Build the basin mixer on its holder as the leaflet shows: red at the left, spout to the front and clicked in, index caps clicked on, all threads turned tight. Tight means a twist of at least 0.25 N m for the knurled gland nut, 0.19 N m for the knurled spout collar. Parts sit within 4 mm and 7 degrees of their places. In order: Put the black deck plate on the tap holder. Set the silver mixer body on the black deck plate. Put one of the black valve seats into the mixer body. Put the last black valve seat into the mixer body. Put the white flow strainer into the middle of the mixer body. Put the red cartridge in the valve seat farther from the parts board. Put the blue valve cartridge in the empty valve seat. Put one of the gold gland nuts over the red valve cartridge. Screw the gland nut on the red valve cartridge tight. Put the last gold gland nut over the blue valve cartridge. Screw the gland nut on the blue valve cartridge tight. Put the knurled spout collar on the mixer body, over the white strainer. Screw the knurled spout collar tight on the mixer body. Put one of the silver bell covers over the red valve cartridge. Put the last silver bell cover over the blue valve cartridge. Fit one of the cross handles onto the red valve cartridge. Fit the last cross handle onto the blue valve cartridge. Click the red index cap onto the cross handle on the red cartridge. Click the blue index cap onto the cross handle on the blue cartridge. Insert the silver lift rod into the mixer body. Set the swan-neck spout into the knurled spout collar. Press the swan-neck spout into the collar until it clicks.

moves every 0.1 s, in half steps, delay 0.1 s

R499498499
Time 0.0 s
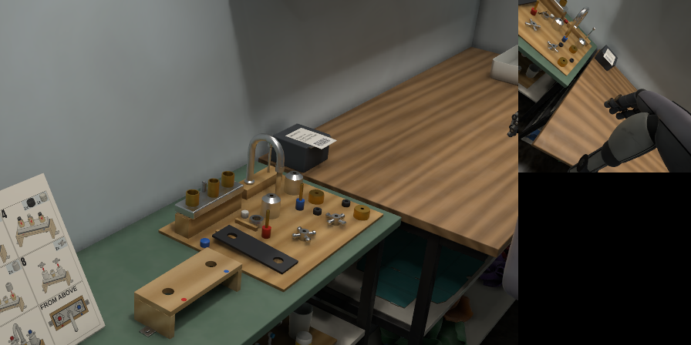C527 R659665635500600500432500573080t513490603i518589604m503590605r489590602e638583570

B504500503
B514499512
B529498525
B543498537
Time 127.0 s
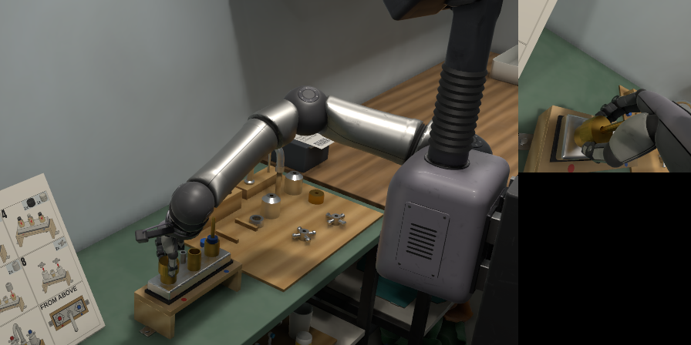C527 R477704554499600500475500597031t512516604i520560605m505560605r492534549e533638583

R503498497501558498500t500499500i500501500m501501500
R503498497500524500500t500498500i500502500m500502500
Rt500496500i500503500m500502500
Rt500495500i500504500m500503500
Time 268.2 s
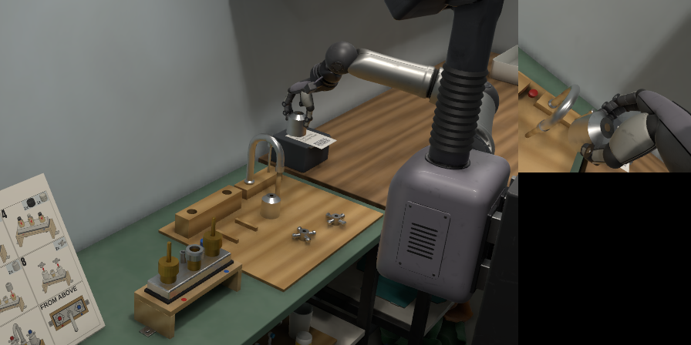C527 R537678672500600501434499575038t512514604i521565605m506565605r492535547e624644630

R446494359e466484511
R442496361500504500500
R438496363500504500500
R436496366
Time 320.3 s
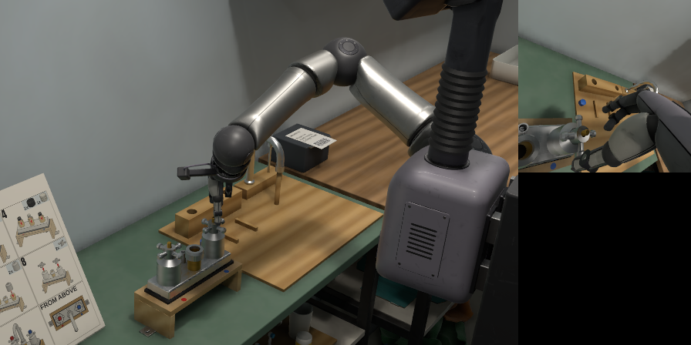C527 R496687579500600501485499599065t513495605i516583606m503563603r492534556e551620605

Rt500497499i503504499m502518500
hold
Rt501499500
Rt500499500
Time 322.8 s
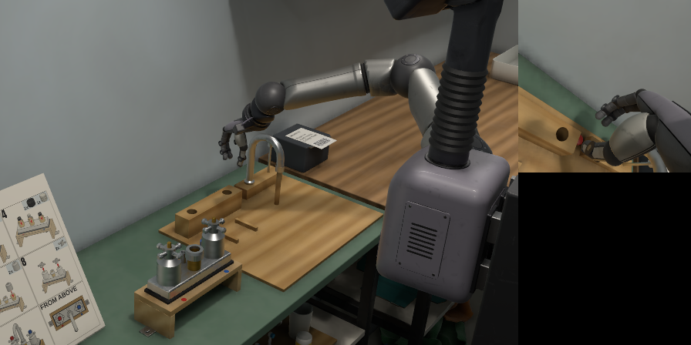C527 R502700661500600499434501575031t513517604i520561605m506561605r492534556e590634632

R506608559
R505600532
R502580514
R500550503
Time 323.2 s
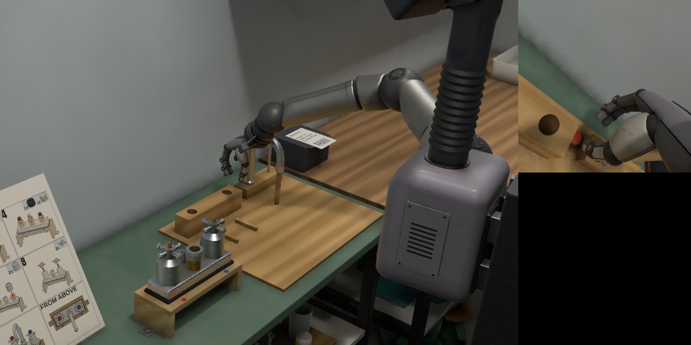C527 R503716670500600500430500572031t513517605i520561605m506561605r492534556e586641633

hold
hold
hold
hold
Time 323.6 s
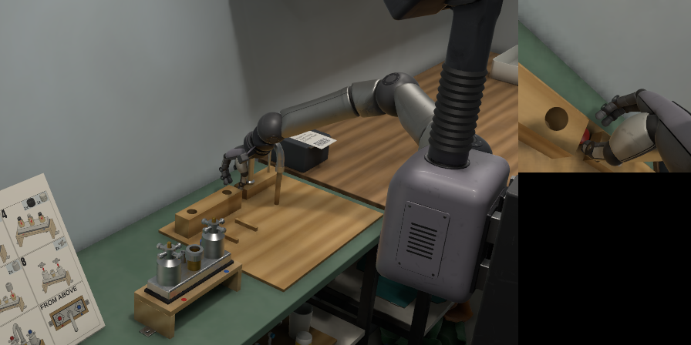C527 R503721671499600500430500572031t513517605i520561605m506561605r492534556e584644633

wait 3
R500496497
hold
hold
R500514497501498498500
R500532500
R503542500
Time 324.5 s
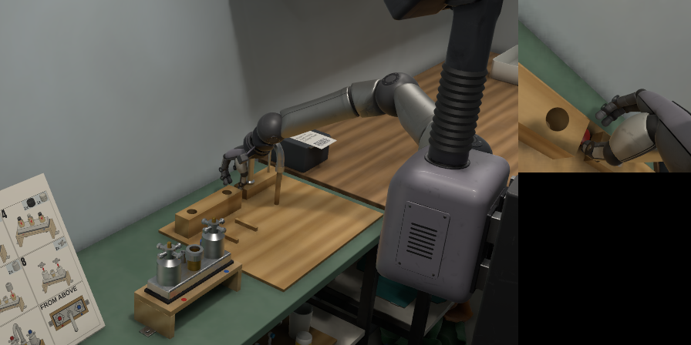C527 R503722671500600500430500572031t513517605i520561605m506561605r492534556e584644633

R502540501
R501526498
R501514498500500500500
R500504497
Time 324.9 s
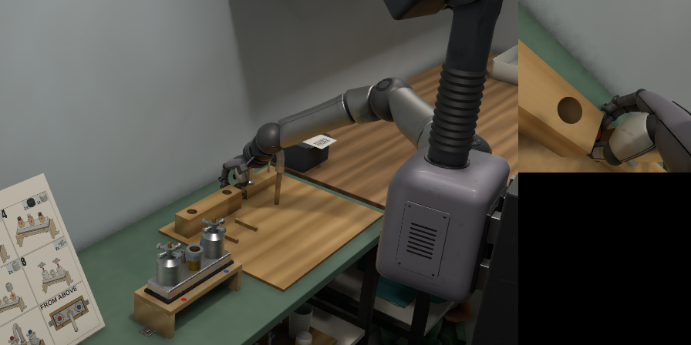C527 R503728671500600500430500571031t513517605i520561605m506561605r492534556e582647632

hold
hold
Rt499504500i500496500m500496500
Rt499505500i500495500m500495500
Ri500495500
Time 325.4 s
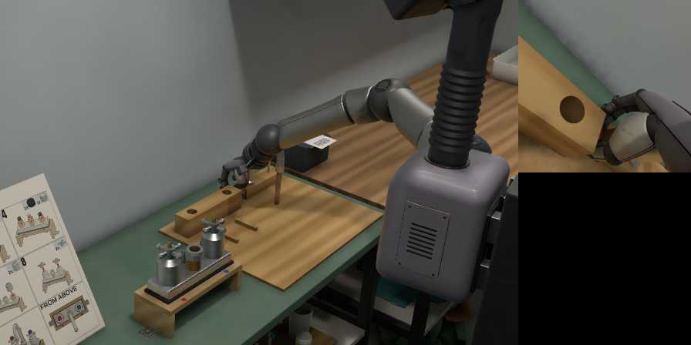C527 R503728671500600500430500571030t513518605i520561605m506561605r492534556e581647632

Rt500505500i500495500m500495500
Rt500504500i500495500m500495500
Rt500504500i500495500m500495500
Ri500494500m500495500
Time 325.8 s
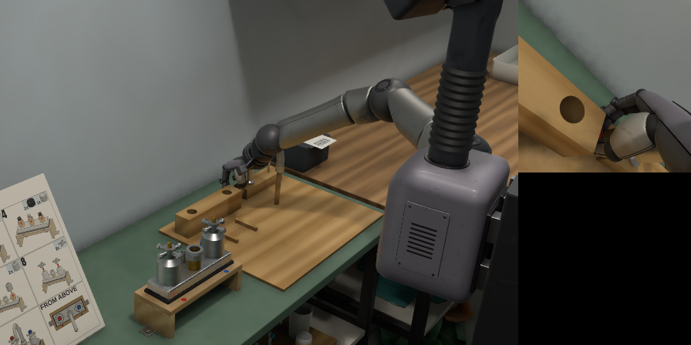C527 R503728671500600500430500571018t512524605i520554605m505554605r492534556e581647632

Ri500499499m500499499
Rt501508498i499498499m500498499r500500498
Rt501511497i499498499
R501494498t501510497i499497499r500500497
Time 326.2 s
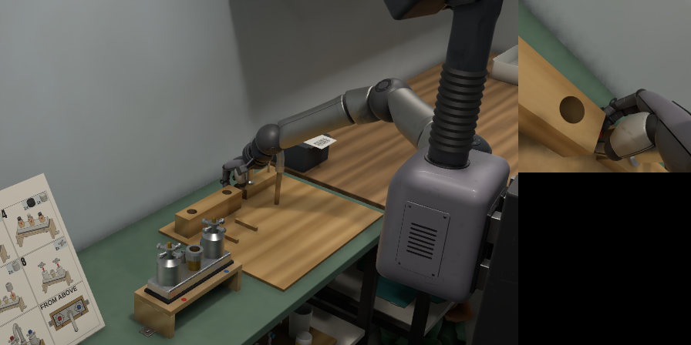C527 R503728671500600500430500571016t512524605i520552605m506553605r492534555e581647632

R501476498500502500500i499494498m499495498
R500452497500504500500r500500498e517484504
R499418492500510500500r500500498
R495394481500514500500
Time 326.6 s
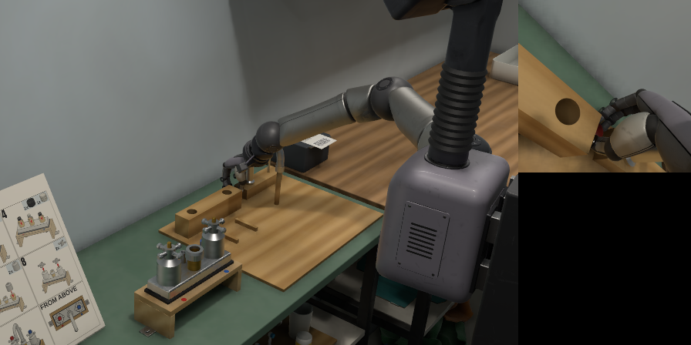C527 R503726671500600500430500572014t513525604i520553605m505553605r492534552e582646632

R486394447500518500500r500500498
R475412413500520500500
R466436383500520500500r500500498e486462492
R461450366501520498500e472468487
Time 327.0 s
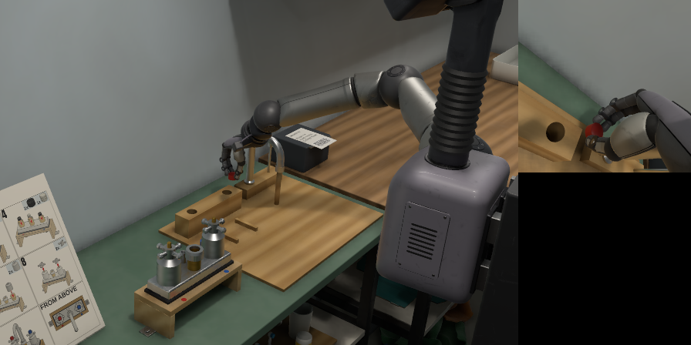C527 R502711665500600500437500577014t513525604i520552605m505552605r492534550e585639632

R461458358501520498500r500501498
R462462356500522500500
R463464355500522500500
R463466355500522500500
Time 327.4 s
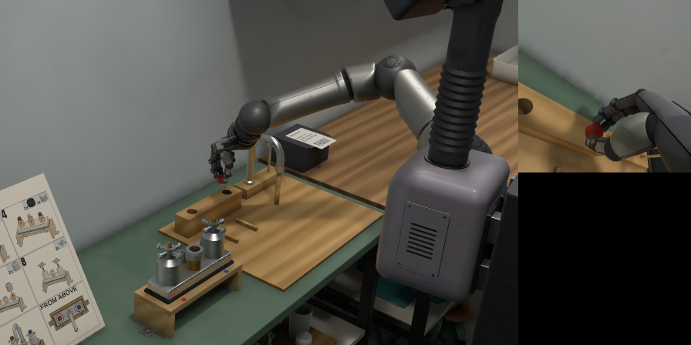C527 R496704644500600500446500584014t513525604i520552605m505552605r492535548e580634630

R464466353500520500500t500509498r500501499e423476459
R467468353500518500500
R470468352498518499500
R471468351498518499500
